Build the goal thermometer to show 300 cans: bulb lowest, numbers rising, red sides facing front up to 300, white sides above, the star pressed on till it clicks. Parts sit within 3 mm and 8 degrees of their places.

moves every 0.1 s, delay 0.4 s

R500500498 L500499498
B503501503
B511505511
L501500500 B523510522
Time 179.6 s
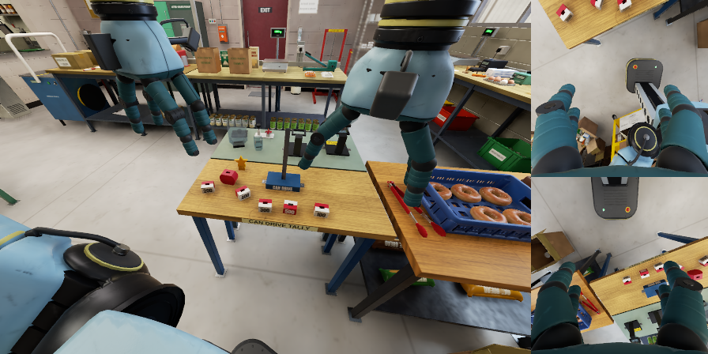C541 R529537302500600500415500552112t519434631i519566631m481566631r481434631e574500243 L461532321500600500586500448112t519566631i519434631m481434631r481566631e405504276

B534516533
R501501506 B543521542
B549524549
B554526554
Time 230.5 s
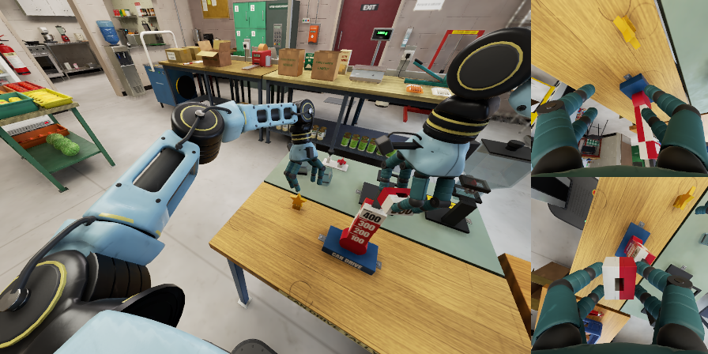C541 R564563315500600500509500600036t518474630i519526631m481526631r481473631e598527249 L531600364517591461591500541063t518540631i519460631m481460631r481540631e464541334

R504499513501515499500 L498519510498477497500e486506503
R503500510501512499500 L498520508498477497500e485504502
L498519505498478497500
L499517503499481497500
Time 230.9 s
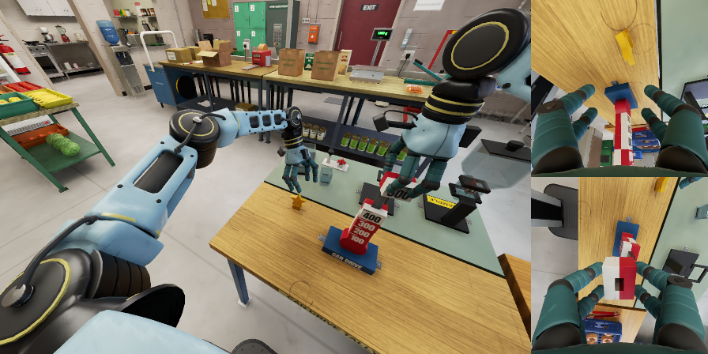C541 R567560323500600500536500593036t518474630i519526631m481526631r481473631e593525253 L531606370530588464576500564063t518540631i519460631m481460631r481540631e461545335

L499514501499484498500
L500511499499488498500
L499506499
hold
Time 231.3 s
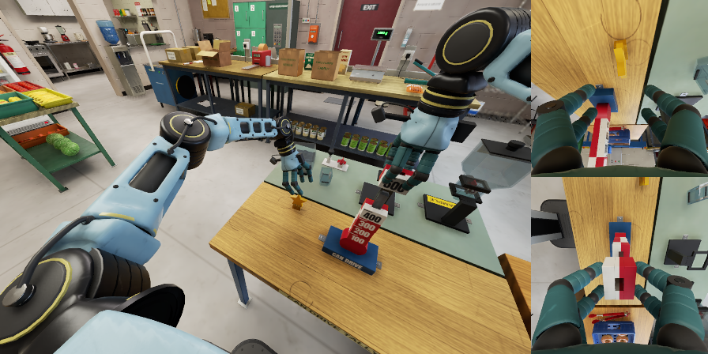C541 R568560327501600500550500586036t518474630i519526631m481526631r481473631e589525256 L531613373542586472556500583063t518540631i519460631m481460631r481540631e455546336

hold
hold
hold
hold
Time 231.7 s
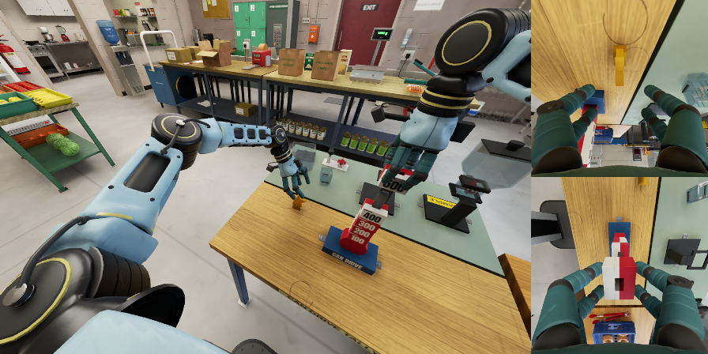C541 R568560327501600500551499586036t518474630i519526631m481526631r481473631e589525256 L531617374548585478542500591063t518540631i519460631m481460631r481540631e451547336

L501499498
R501499497 L502499498
hold
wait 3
R500507499500500501500t500519494i500470488m500470488r500529489 L500518498t500495500i500505500m500505500r500495500
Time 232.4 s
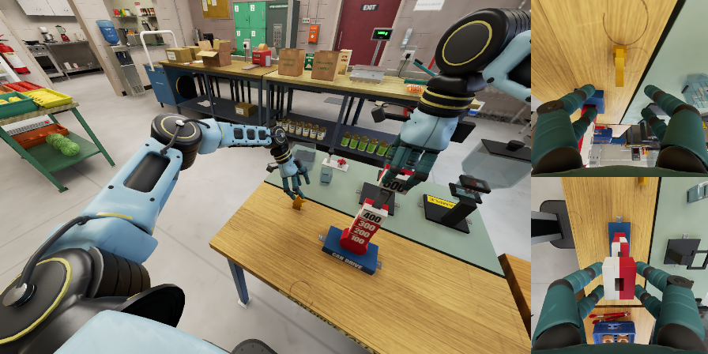C541 R568560327501600500551499586036t518474630i519526631m481526631r481473631e589525256 L531618374548585478542500591063t518540631i519460631m481460631r481540631e451547336

R500514499501499501500t500520494i500469487m500469487r500530488 L500536498
R500517499 L500545498t500495500i500505500m500505500r500495500
R500514499 L500539499t500495500i500505500m500505500r500495500
R500511498500500501500 L500525499501499500500t500495500i500505500m500505500r500495500
R500510498 L499513498t500495500i500505500m500505500r500495500
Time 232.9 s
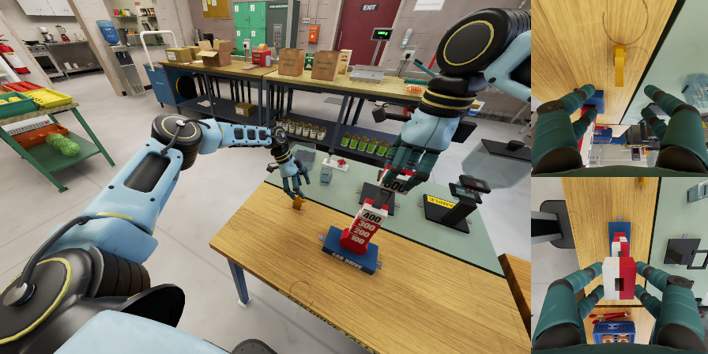C541 R568560327501600501551499586036t518474630i519526631m481525631r481474631e590525256 L531619374548585478542500591062t518539631i519461631m481461631r481539631e451548337

R500511498 Lt500495500i500505500m500505500r500495500
R500513498 Lt500495500i500505500m500505500r500495500
R500521497e504506500 Lt500495500i500505500m500505500r500495500
R500529497 Lt500495500i500505500m500505500r500495500
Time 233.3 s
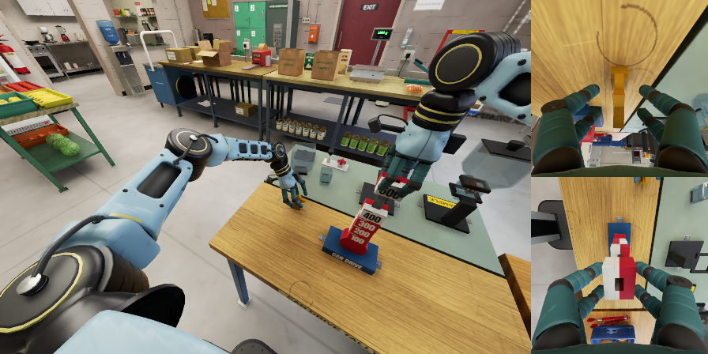C541 R568566327500600501550499587035t518474630i519526631m481525631r481474631e592528255 L531633374548585477542501591049t518532631i519467631m481467631r481533631e454556336

R500527496 Lt500495500i500505500m500505500r500495500
R500522496 Lt500495500i500505500m500505500r500495500
R501516496t500519494i500470487m500470487r500528489 Lt500496500i500505500m500505500r500495500
R501511496 Lt500496500i500505500m500505500r500495500
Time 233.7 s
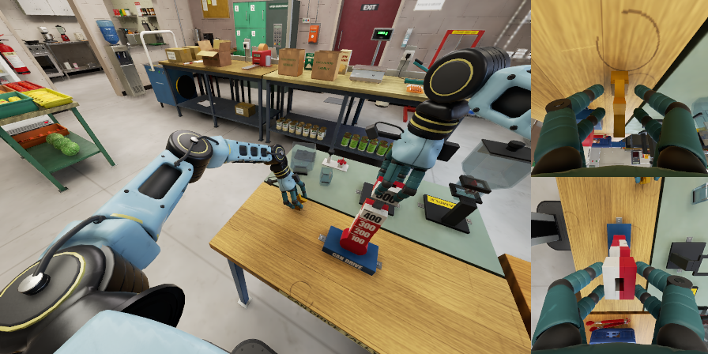C541 R568570327499600502550499587035t518474630i519526631m481525631r481474631e594530255 L531634374548585478541500591037t518526631i519472631m481472631r481528631e454556336

Lt500496500i500505500m500505500r500495500
Lt500496500i500505500m500505500r500495500
Lt500496500i500505500m500505500r500495500
Lt500496500i500505500m500505500r500495500
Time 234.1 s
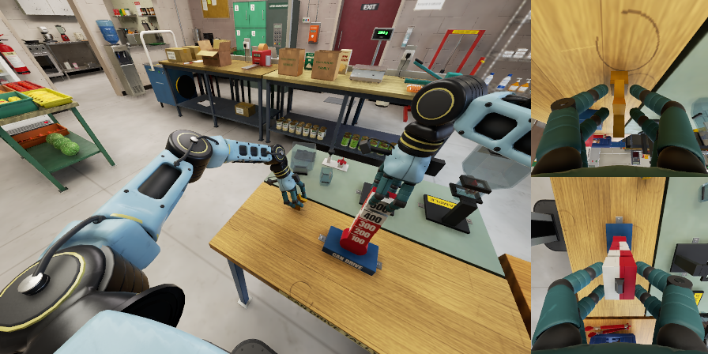C541 R568578327499600501550499587035t518474630i519526631m481526631r481474631e595532254 L531634374548585478541500591026t518520631i519478631m481478631r481522631e454556336

Lt500496500i500505500m500505500r500495500
Lt500495500i500505500m500505500r500495500
Lt501500500i500506500m500501500r500499500
Lt500499499i500503499m500502499r500498499
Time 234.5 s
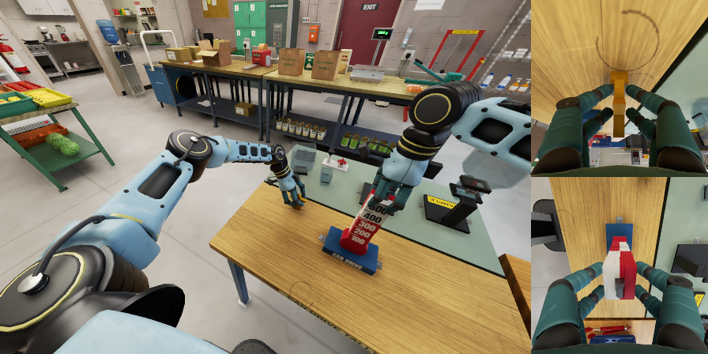C541 R568580327499600501550499587035t518475630i519526631m481526631r481474630e596533254 L531634374548585478541500591015t518515631i519484631m481484631r481516631e454556336

Lt500489495i500517492m500516493r500484493
Lt500480490i500529483m500529484r500470483
Lt500474485i500537474m500536475r500463475
Lt500475486i500536475m500536475
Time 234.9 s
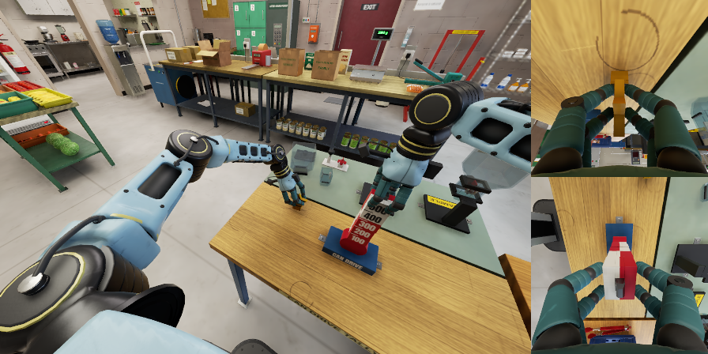C541 R568580327499600501550499587035t518475630i519526631m481526631r481474630e596533254 L531634374548585478541500591011t519513632i519487632m481487632r481513632e454556336

Lt500478488i500533479m500533479r500468479
Lt500482491i500526485m500526485r500474485
hold
hold
hold
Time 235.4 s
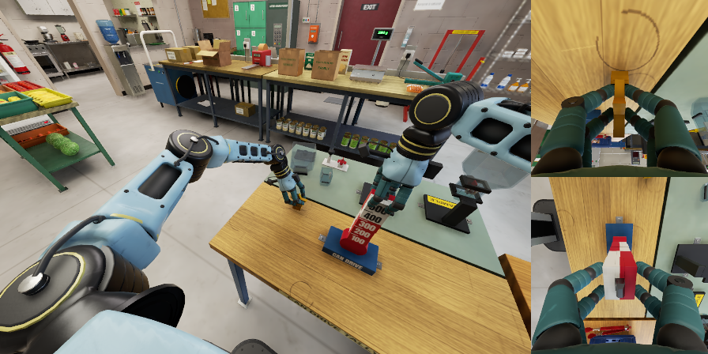C541 R568580327499600501550499587035t518475630i519526631m481526631r481474630e596533254 L531634374548585478541500591007t519512630i519489631m481489631r481511631e454556336

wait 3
Rt500509498i500484495m500484495r500515496 L500485497
R501500496t500501500i500501500m500501500r500501500 L501470497500501500500
R501499496t500498500i500502500m500502500r500498500 L504452494
R501496497t500496500i500503500m500503500r500496500 L507442490500502500500
R501486497t500489500i500509500m500509500r500489500 L513439483500502500500t500480490i500530482m500530482r500470482
R501474498t500488500i500512500m500512500r500488500 L517439477500502500500t500478488i500533479m500533479r500467479e500466495
R501458498i500509500m500509500 L520441472500502500500t500476486i500536475m500536475r500465475
R502450495i500504500 L522442470500503500500
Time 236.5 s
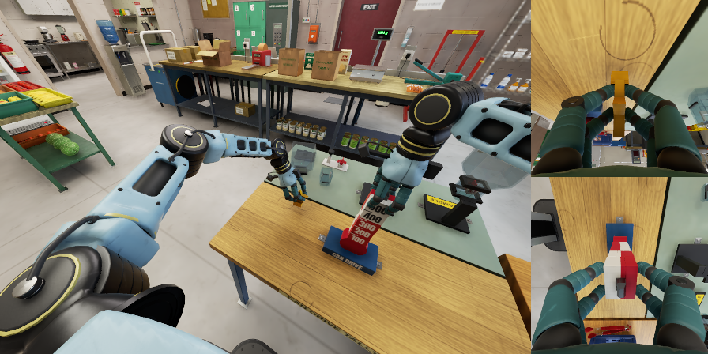C541 R568580327499600501550499587039t518474630i519529631m481529631r481473631e596533254 L532626373548585478542500591007t519512630i519489631m481489631r481511631e452551336

R510460481m500501500e504483486 L523444469
R519481465 L524445469499503500500
R527505453 L525445468
R530520449499501500500 L527446466500502500500t500481490i500529482m500529482r500471482
